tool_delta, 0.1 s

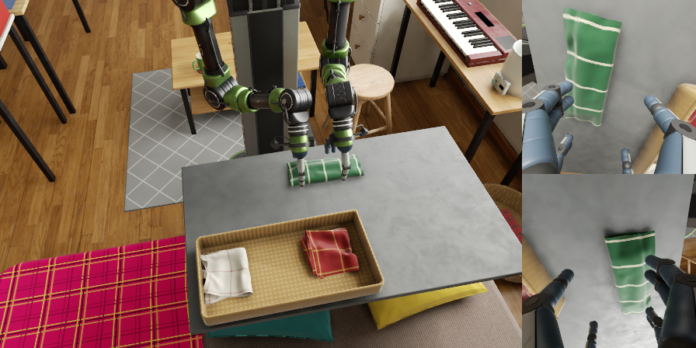R 74 1018 848, 5 100 0, -4 0 100, 102, tips 0 -60 146, 12 58 147, -12 59 147. L 195 1019 866, -5 100 -1, 24 0 -97, 101, tips 0 60 146, 12 -58 147, -12 -59 147. Base. Camera 1115, -4 78 63, 100 5 0

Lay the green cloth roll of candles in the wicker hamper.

R468536520499499499501t500500500i500500500m500500500 L535471516500499499501t500500500i500500500m500500500 B500500500
